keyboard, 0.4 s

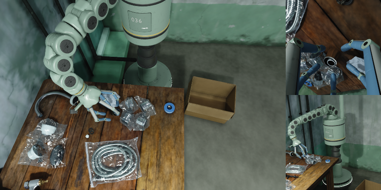R -185 774 361, 39 92 -3, 18 -5 98, 68, tips 0 -41 191, 38 -12 191, 23 32 191, -24 33 192, -38 -12 191. Camera 833, -4 87 50, 100 4 0

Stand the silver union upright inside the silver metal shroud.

> r40 w2 k1
